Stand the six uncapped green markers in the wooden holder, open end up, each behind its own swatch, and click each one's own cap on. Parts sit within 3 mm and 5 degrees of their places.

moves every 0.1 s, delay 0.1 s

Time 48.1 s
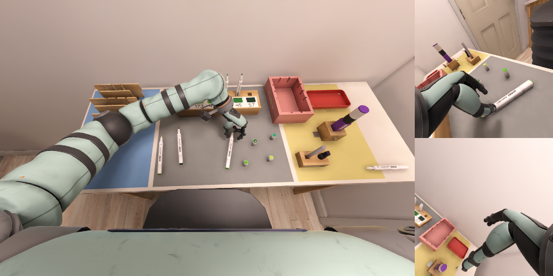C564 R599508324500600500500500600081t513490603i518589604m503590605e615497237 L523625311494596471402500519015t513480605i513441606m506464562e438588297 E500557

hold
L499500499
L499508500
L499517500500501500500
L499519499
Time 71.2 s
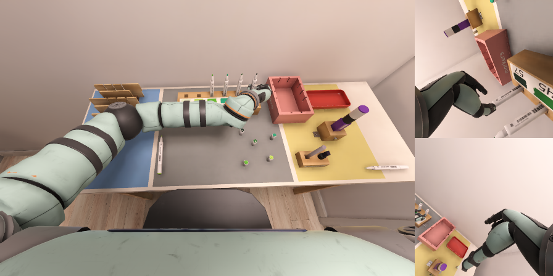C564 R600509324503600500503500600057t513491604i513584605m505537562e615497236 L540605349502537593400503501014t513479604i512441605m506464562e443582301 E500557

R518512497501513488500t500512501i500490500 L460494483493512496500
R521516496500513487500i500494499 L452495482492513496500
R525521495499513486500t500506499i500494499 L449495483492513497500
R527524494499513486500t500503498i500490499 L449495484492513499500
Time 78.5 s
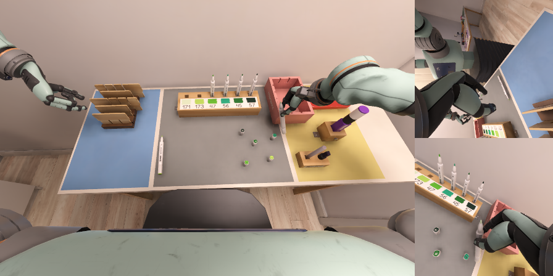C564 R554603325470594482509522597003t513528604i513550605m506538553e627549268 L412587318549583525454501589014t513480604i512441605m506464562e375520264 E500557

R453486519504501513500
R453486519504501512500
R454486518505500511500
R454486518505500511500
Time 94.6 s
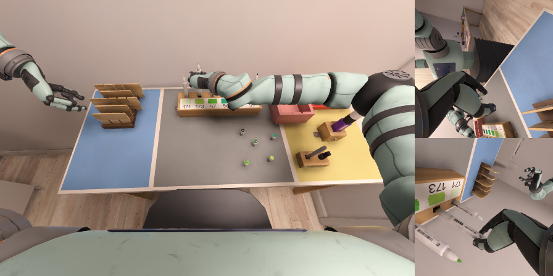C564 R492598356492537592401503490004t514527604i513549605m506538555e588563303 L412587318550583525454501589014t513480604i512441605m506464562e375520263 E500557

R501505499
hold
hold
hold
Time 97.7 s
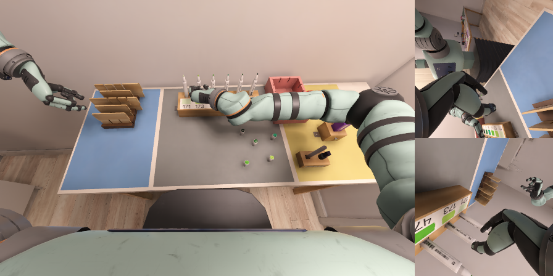C564 R492605348492537592401503490015t513520605i513559605m505537562e590570300 L412587318550583525454501589014t513480604i512441605m506464562e375520263 E500557

hold
R500498498
hold
hold
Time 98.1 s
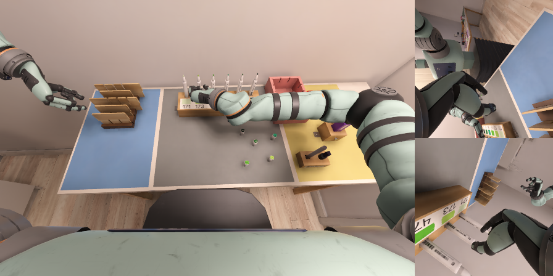C564 R492605348492537592401503490015t513520605i513559605m505537562e589570300 L412587318550583525454501589014t513480604i512441605m506464562e375520263 E500557

hold
R505490491502495500500
R510481485504491499500
R514479488505487498500
R517481495507484497500
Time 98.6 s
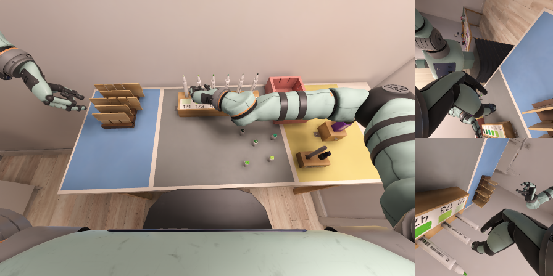C564 R494600344484534593402504481015t513520605i513559605m505537562e596564298 L412587318550583525454501589014t513480604i512441605m506464562e375520263 E500557

R520483499507483496500
R521486500507483495500
R523487501507483495500
R525488503506483495500
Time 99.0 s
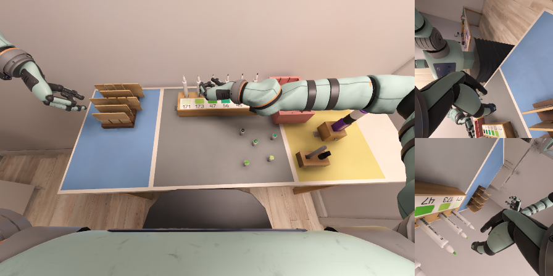C564 R502593344462526589410514458015t513520605i513559605m505537562e606552294 L412587318550583525454501589014t513480604i512441605m506464562e375520263 E500557

R527489503506483494500
R529490503506483494500
R531490504505484493500
R532491504505484492500
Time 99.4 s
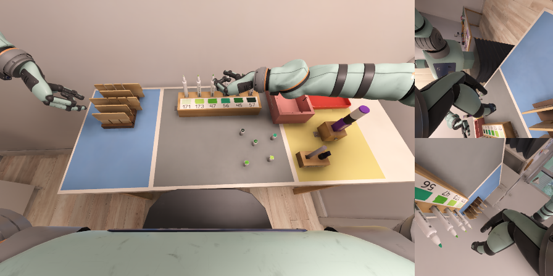C564 R513589345443522579426526438015t513520605i513559605m505537562e613544288 L412587318550583525454501589014t513480604i512441605m506464562e375520263 E500557

R533493503505484492500
R535494503505484492500
R537495503504485491500
R539496504504485490500
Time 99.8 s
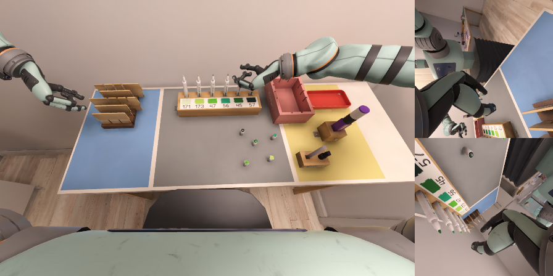C564 R528586347428525565447540425015t513520605i513559605m505537562e617538284 L412587318550583525454501589014t513480604i512441605m506464562e375520263 E500557

R541498503504485489500
R542499503504485489500
R544500502503486488500
R545501501503486487500
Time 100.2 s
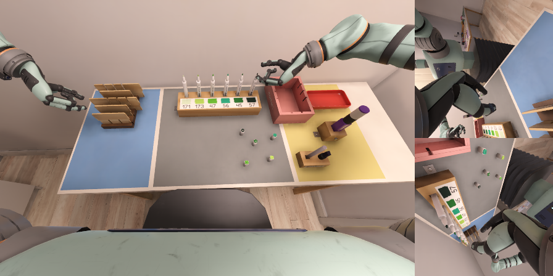C564 R546586348420534549472551419015t513520605i513559605m505537562e617535282 L412587318549583525454501589014t513480604i512441605m506464562e375520263 E500557

R546503501503487486500
R548504501502488486500
R549506499502488486500
R550508498502488485500
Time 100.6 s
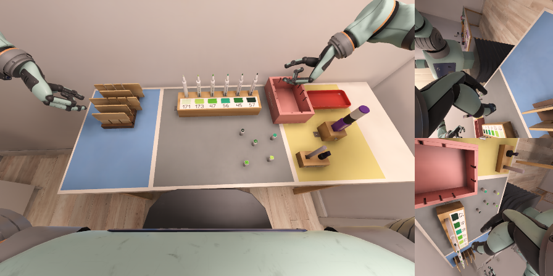C564 R567589348420548535499557418015t513520605i513559605m505537562e617532283 L412587318549583525454501589014t513480604i512441605m506464562e375520263 E500557

R550509498501489484500
R550510497501489484500e493494507
R550512496501489483500
R549513495501490483500
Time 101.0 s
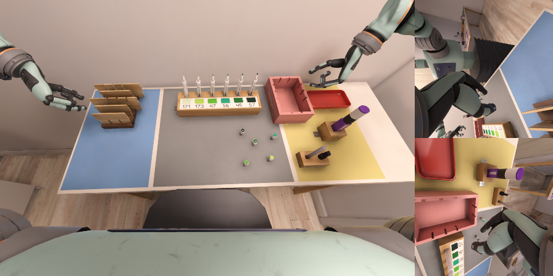C564 R590594346428565523525556421015t513520605i513559605m505537562e615530284 L412587318549583525454501589014t513480604i512441605m506464562e375520263 E500557

R548514494500491483500
R548515494500491482500
R547516494500491482500
R545516493499492482500
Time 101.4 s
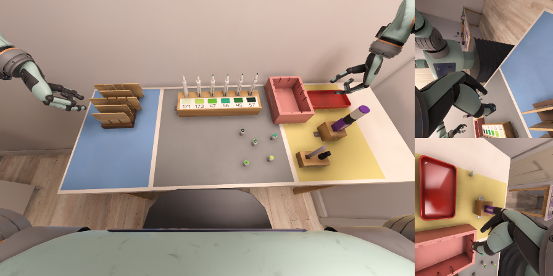C564 R612601344443581514549547426015t513520605i513559605m505537562e614530285 L412587318549583525454501589014t513480604i512441605m506464562e375520263 E500557

R542517493499492481500
R540518492499492482500
R538518492498492482500
R535517492498492482500
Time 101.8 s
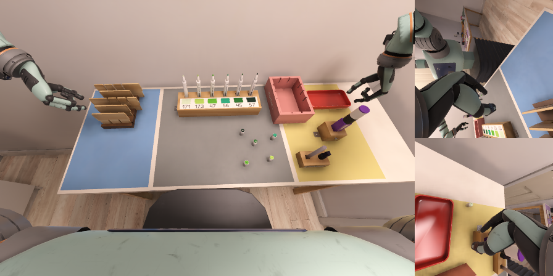C564 R631609340465593507567530432015t513520605i513559605m505537562e614533286 L412587318549583525454501589014t513480604i512441605m506464562e375520263 E500557

R531518492499492482500
R528518493499492482500
R522518494498492483500
R515517495498493486500
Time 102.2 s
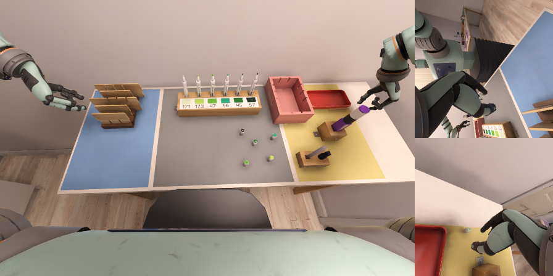C564 R646617337490600501579509440015t513520605i513559605m505537562e614537287 L412586318549583525454501589014t513480604i512441605m506464562e375520263 E500557

R508511497499496491500
hold
hold
hold
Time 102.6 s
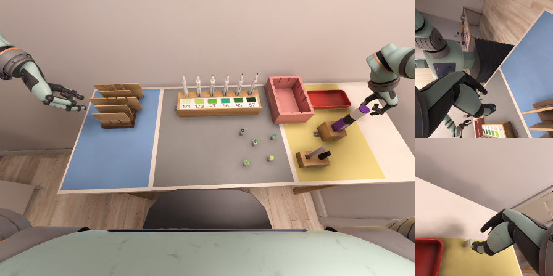C564 R649621336501600499583499444015t513520605i513559605m505537562e613539287 L412587318549583525454501589014t513480604i512441605m506464562e375520263 E500557

hold
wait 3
R499508497500494500500
R498517496501489501500
R498519496501488501500
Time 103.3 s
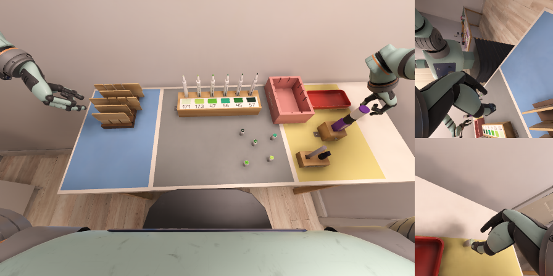C564 R649624336501600499586499449015t513520605i513559605m505537562e614540286 L412587318549583525454501589014t513480604i512441605m506464562e375520263 E500557

R499517497500488500500t500504500i500497500
R500512499500491500500t500506500i500495500
R500506499t500506500
R500501499501499500500t500505500i500495500
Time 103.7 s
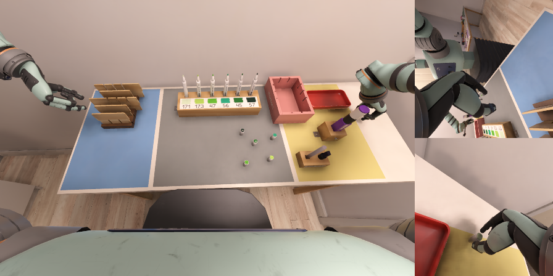C564 R649631336500600500593500462010t513524605i513556605m505537562e615542286 L412586318549583525454501589014t513480604i512441605m506464562e375520263 E500557

Rt500505500i501495500
Rt500505500i501495500
R500499499t500502500i500498500
Rt500505498i500496498
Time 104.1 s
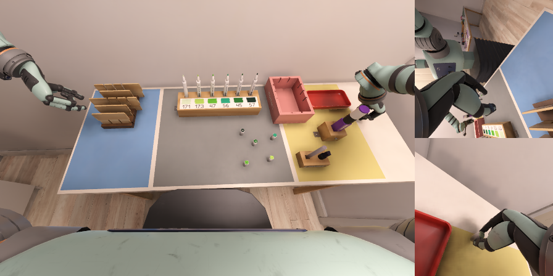C564 R649631336500600500593500463004t513528605i513552606m505537562e615542285 L412587318549583525454501589014t513480604i512441605m506464562e375520263 E500557

Rt501508497i501492497m500500498
R500498499t501511496i502489496m500500497
R500493499
R499486499m500500497
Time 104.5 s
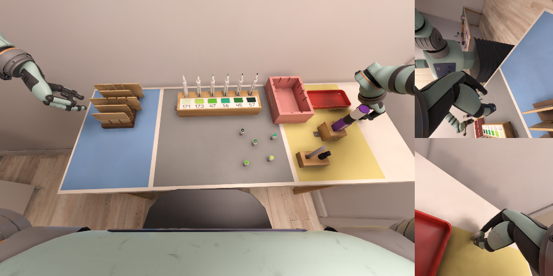C564 R649631336500600500593500463002t513529604i513551605m505537560e615541285 L412587318549583525454501589014t513480604i512441605m506464562e375520263 E500557

R499477498
R499470499m500500497
R495468500502504501500
R489470502505509501500
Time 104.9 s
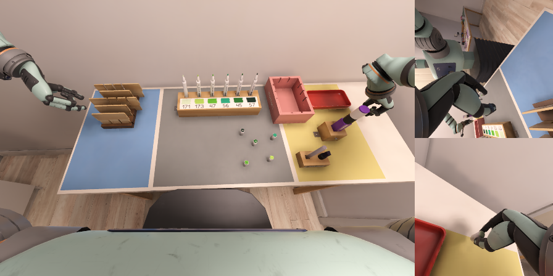C564 R648621336500600501592500462002t513529604i513551605m505537557e617534282 L412586318549583525454501589014t513480604i512441605m506464562e375520263 E500557

R484473503506513500500m500500498
R481477504507516501500
R478480505508517501500
R475482505507517501500m500501498
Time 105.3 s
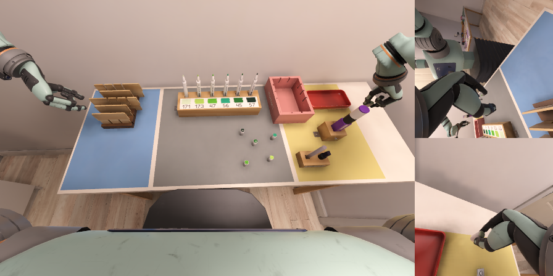C564 R641610338500599512583506444002t513529604i513551605m505537555e617528281 L412587318549583525454501589014t513480604i512441605m506464562e375520263 E500557

R473483505507517502500
R471484506507517503500e492492507
R470485506506517503500
R468486506505518503500
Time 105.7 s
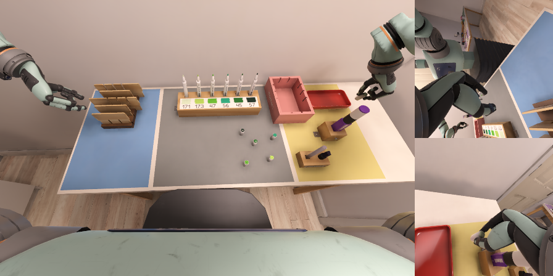C564 R629603341502597522565516426003t513529604i513551605m505538553e614524283 L412586318549583525454501589014t513480604i512441605m506464562e375520263 E500557

R466487506505518503500
R466488505505517503500
R465488506505517504500
R463488506504518504500
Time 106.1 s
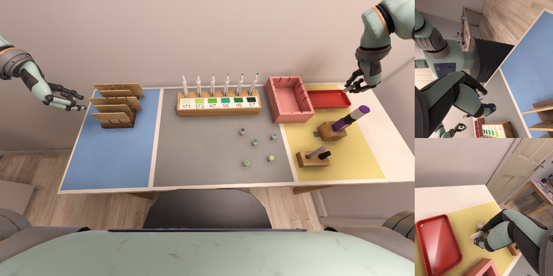C564 R614598344505596529542524413003t513529604i513551605m505538553e611523286 L412586318549583525454501589014t513480604i512441605m506464562e375520263 E500557

R462488506503518504500
R461489506503518505500
R460490506503518505500
R459490505503518505500
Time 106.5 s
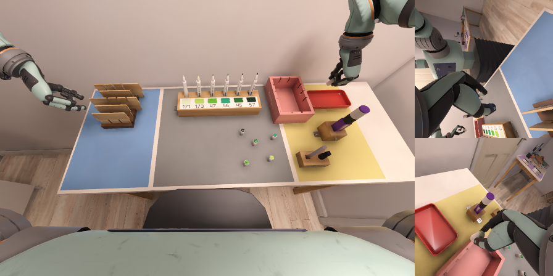C564 R597593348508594532515531406003t513529604i513551605m505538553e607523290 L412586318549583525454501589014t513480604i512441605m506464562e375520263 E500557

R458490505502517505500
R457490505501517505500
R456491506501518505500
R456491506500518505500
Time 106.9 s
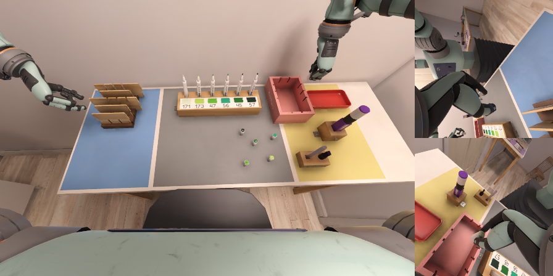C564 R578589350510594532487533407003t513529604i513551605m505538553e601524295 L412586318549583525454501589014t513480604i512441605m506464562e375520263 E500557

R456492505500518506500
R456492504500518506500
R455492504499518505500
R455492504498518505500
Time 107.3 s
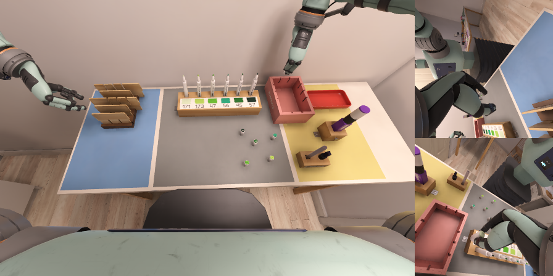C564 R558586353512595528459531414003t513529604i513551605m505538553e594526300 L412586318549583525454501589014t513480604i512441605m506464562e375520263 E500557

R455493504498518506500
R455493504498517506500
R456493503497517505500
R456494503496518504500
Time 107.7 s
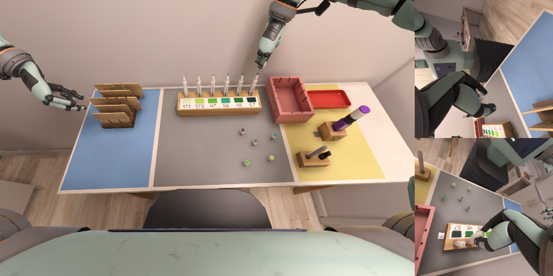C564 R537584355512597521435524427003t513529604i513551605m505538553e585529305 L412586318549583525454501589014t513480604i512441605m506464562e375520263 E500557

R456495503496518504500
R457495503496517505500
R459495502495517505500
R460496502494517504500
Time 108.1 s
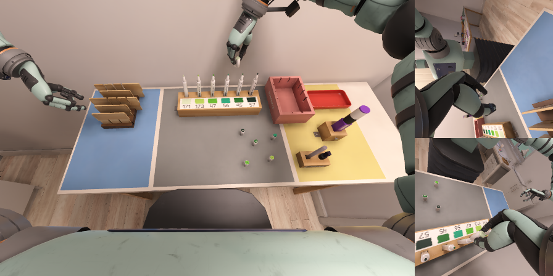C564 R518582356510599511417514446003t513529604i513551605m505538553e574533309 L412587318549583525454501589014t513480604i512441605m506464562e375520263 E500557

R461497502494517503500
R462497501494517503500
R463498501493517503500
R465499501492517502500
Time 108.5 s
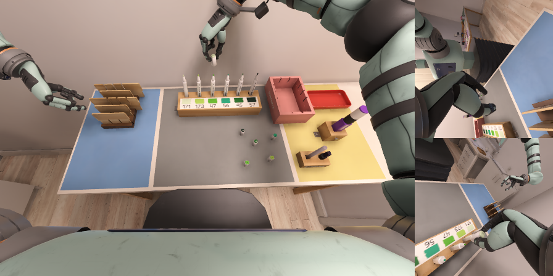C564 R500581357507600498405506468003t513529604i513551605m505538553e561535311 L412587318549583525454501589014t513480604i512441605m506464562e375520263 E500557

R468500501492517502500
R470502501492516502500
R473504500492516501500
R476507499491516500500
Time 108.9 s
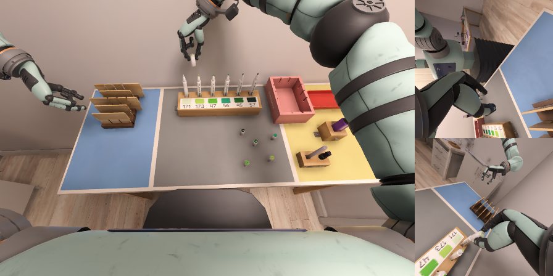C564 R485582357502598483400501492003t513529604i513551605m505538553e549539310 L412587318549583525454501589014t513480604i512441605m506464562e375519263 E500557

R483513499492513500500
R490517499494510500500
R496511498
R500503498
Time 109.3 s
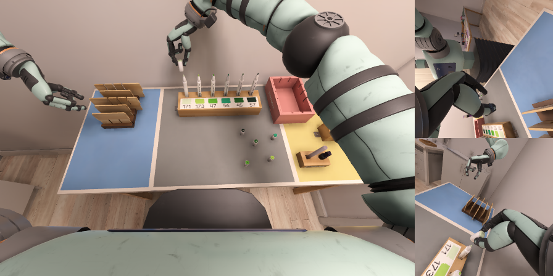C564 R478588357499596471401502510003t513529604i513551605m505538553e543543309 L412587318550583525454501589014t513480604i512441605m506464562e376519263 E500557

hold
hold
hold
hold
R502498497
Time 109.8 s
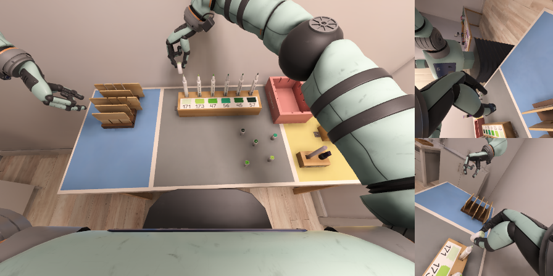C564 R477588357499596471401502510003t513529604i513551605m505538553e542543309 L412586318550583525454501589014t513480604i512441605m506464562e375519263 E500557

R503498496
hold
hold
hold
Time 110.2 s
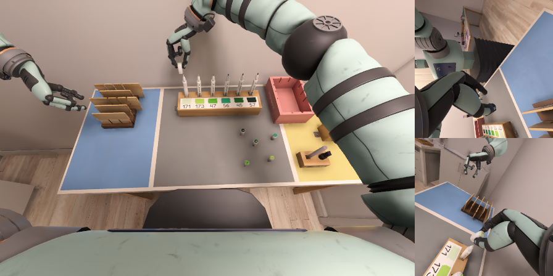C564 R478588357499596472401502510003t513529604i513551605m505538553e544543310 L412586318550583525454501589014t513480604i512441605m506464562e375519263 E500557

R502499497501501498500
R503499495503501495500
R504500495504500494500
R503501495503500494500
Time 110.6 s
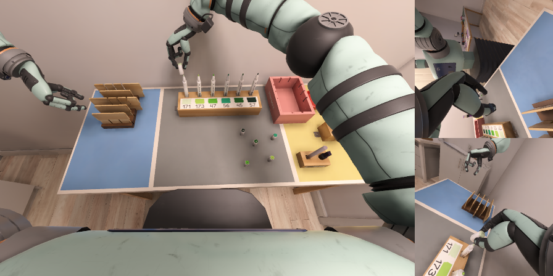C564 R478589356504597475401507511003t513529604i513551605m505538553e546541310 L412586318550583525454501589014t513480604i512441605m506464562e375519263 E500557

R502503496502500496500
R502505497502500498500
R502508498501500499500
R501510498
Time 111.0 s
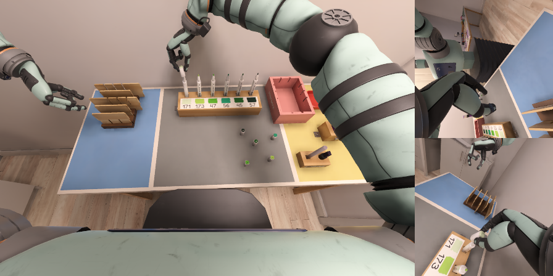C564 R479592356509597477401511511003t513529604i513551605m505538553e546542310 L412587318550583525454501589014t513480604i512441605m506464562e375519263 E500557

R501511498
R502510498
R502507498
R501504498
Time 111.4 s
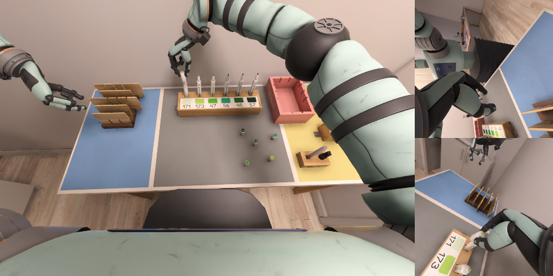C564 R479597355509597477401511511003t513529604i513551605m505538553e546544310 L412586318550583525454501589014t513480604i512441605m506464562e375519263 E500557

R501502498
hold
hold
hold
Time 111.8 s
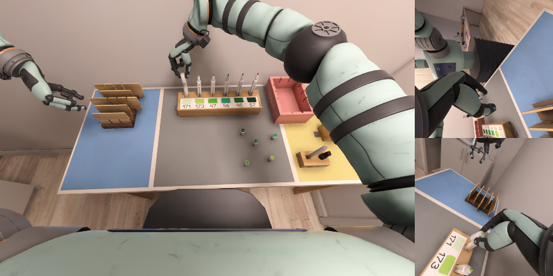C564 R479598355509597477401511511003t513529604i513551605m505538553e545545310 L412586318550583525454501589014t513480604i512441605m506464562e375519263 E500557

Rt501506498i501492498
R502499498t500502499i500498499
Rt500499500i500501500
R501499498t500499500i500502500
Rt500498500i500502500
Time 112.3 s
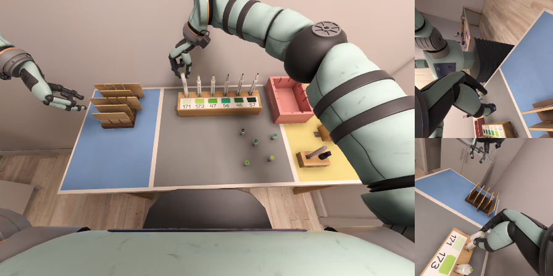C564 R479598356509597477401511511005t513528604i513553605m505538553e545545310 L412586318550583525454501589014t513480604i512441605m506464562e375519263 E500557

R501497498t500498500i500502500
R502492498t500494500i500505500m500500502
R502486498t500494500i500504500m500499503
R501480498m500500505
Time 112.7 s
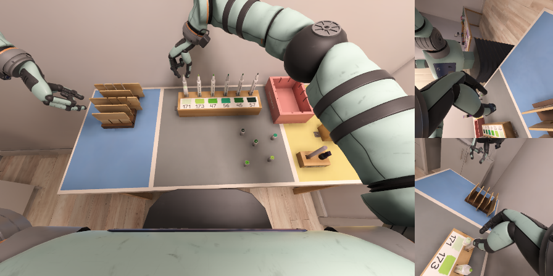C564 R479596355509597477401512511011t513524604i513557605m505538554e546544310 L412587318550583525454501589014t513480604i512441605m506464562e375519263 E500557

R501476497m500500505
R502483497m500500505
Rt500499500m500500502
Rm500500502
